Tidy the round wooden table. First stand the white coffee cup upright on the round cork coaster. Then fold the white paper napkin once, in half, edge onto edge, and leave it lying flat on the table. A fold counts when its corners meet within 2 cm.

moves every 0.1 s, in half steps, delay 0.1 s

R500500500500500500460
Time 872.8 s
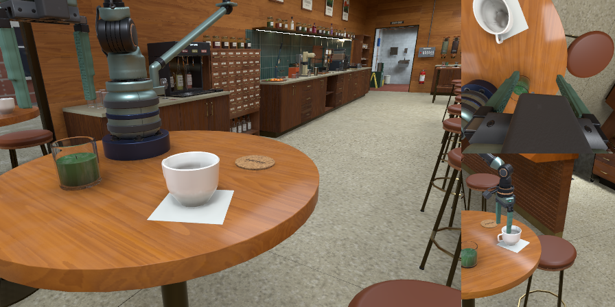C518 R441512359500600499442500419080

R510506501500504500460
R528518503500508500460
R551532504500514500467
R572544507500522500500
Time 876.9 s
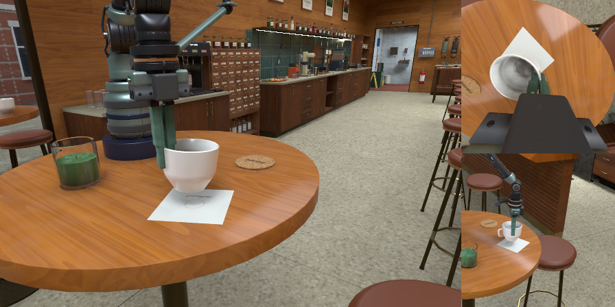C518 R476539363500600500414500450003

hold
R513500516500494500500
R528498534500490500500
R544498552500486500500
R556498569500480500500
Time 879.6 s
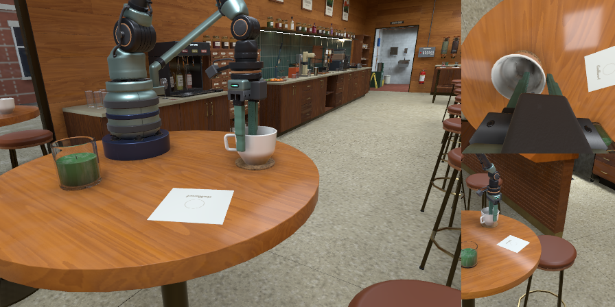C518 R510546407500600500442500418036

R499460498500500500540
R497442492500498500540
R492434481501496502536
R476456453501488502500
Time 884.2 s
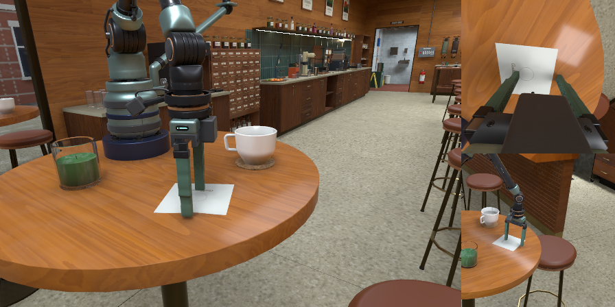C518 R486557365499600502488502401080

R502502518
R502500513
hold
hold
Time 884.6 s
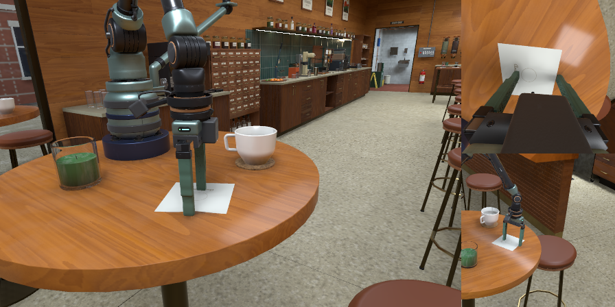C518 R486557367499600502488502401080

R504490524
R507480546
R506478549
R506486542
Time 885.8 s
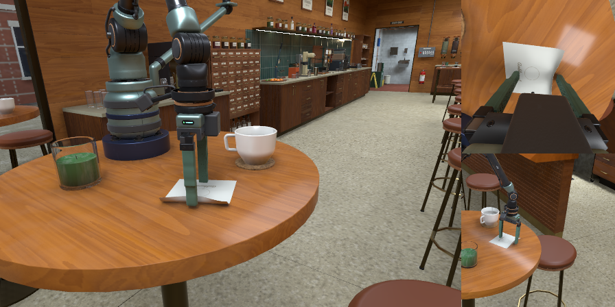C518 R487556373498600502488502401080

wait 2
R496502469497502499460
R493504442495504496460
R494504458496504498460
R498502487499502498460
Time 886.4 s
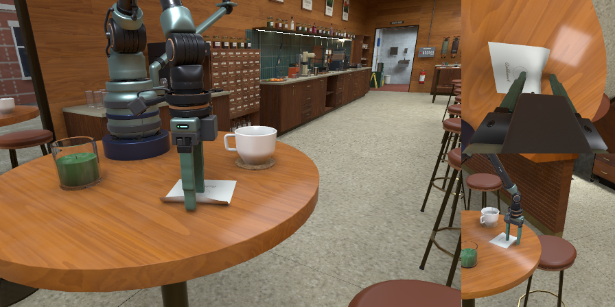C518 R486556365500600500486500401040

R501500497500500500460
R500500500
hold
hold
hold
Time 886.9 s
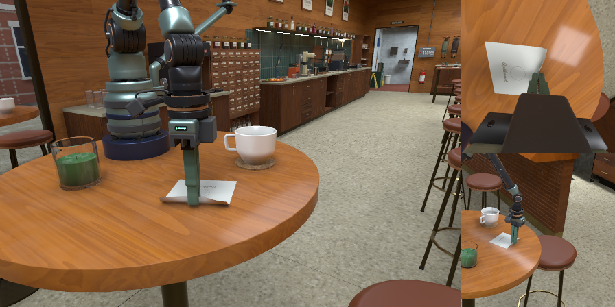C518 R486556365500600500486500401002

R501484504
R502466506
R504458514
R504456524500500500500
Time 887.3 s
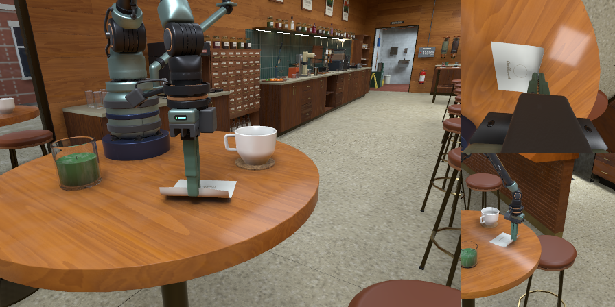C518 R487550367500600500486500401002

R504462535
R506470542
R503484527
R501496509
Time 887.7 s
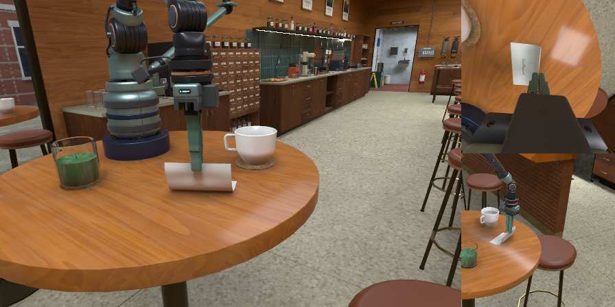C518 R487544373500600500486500401002

hold
hold
hold
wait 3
R503500519
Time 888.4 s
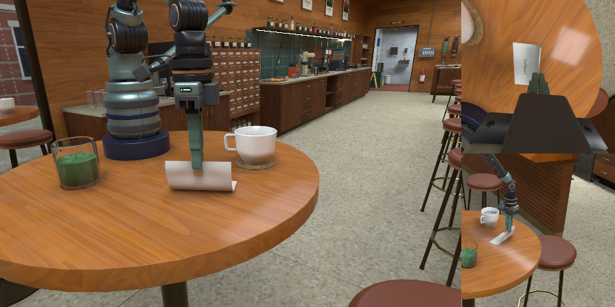C518 R487544374500600500486500401002

R508502540
R508510548
R507520546
R507532539
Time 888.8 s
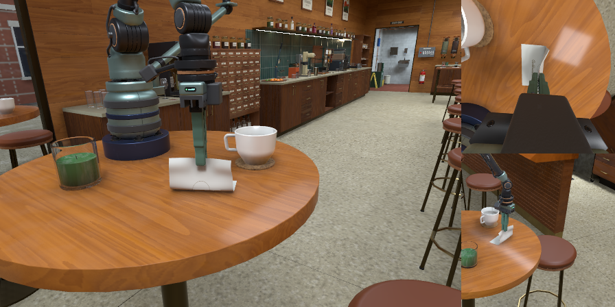C518 R489545382500600500486500401002

R504538531
R502536521
R502532513
R502518506
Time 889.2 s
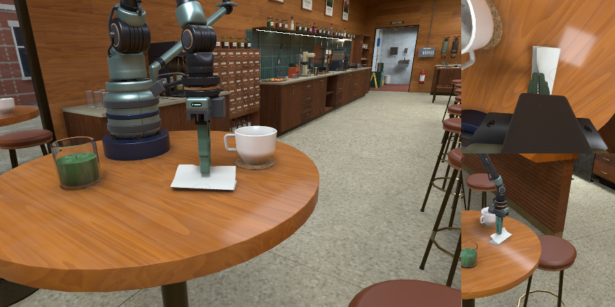C518 R489553388500600500486500401002

R501506502
hold
hold
R500500500500500500526
hold
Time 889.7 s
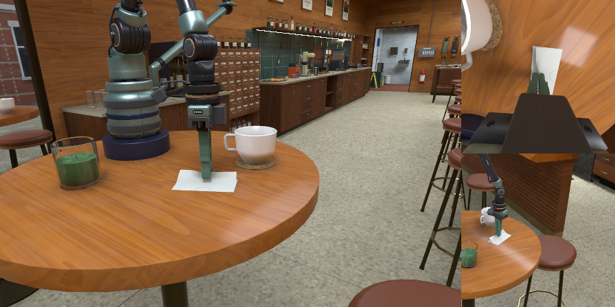C518 R490555389500600500486500401002

hold
hold
hold
R500498500
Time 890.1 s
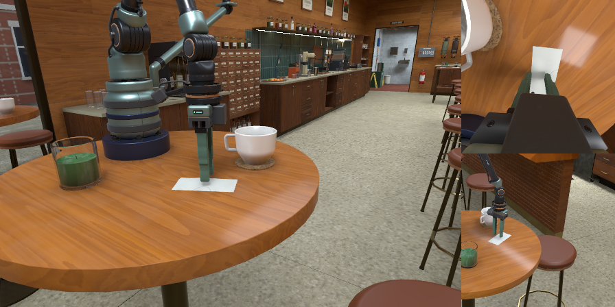C518 R490555389500600500486500401028

R500494500
R500482500
R500468500
R500446500
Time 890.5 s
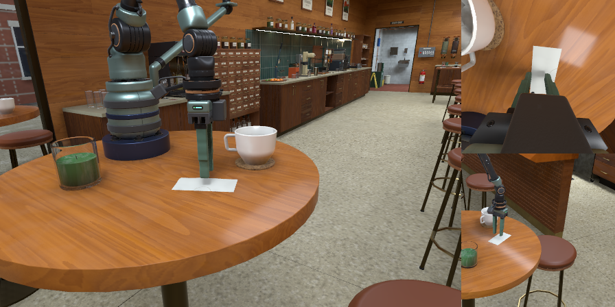C518 R490552389500600500486500401028

R500430500
R499420498
R501420497
R502436499
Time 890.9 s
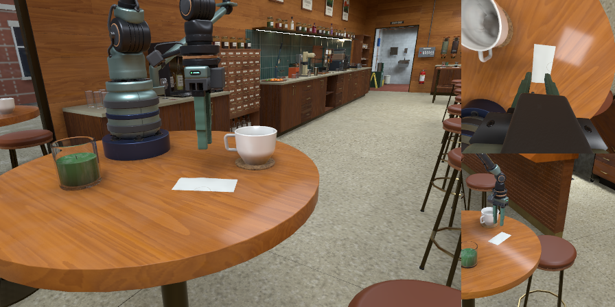C518 R489536389500600500486500401028

R500458500
R500480500
hold
hold
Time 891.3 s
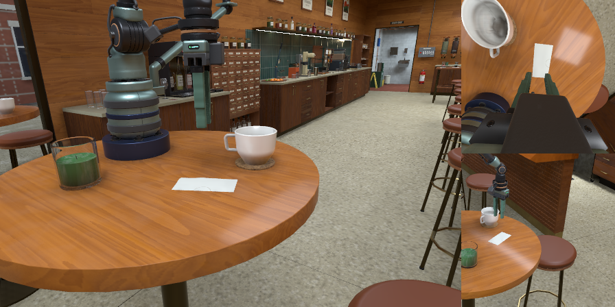C518 R489528389500600500486500401028

hold
hold
hold
hold
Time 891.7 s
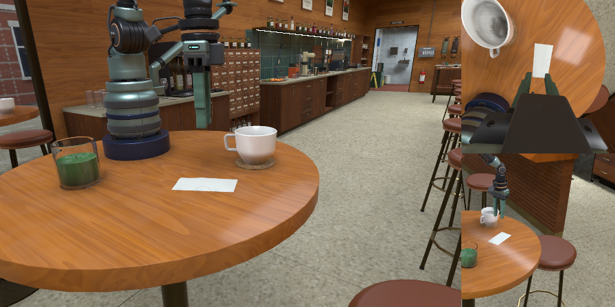C518 R489529389500600500486500401028

hold
hold
hold
hold
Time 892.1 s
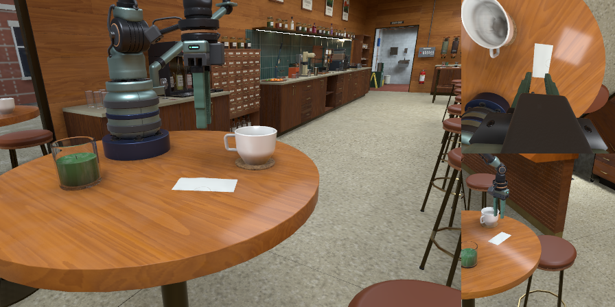C518 R489529389500600500486500401028

done
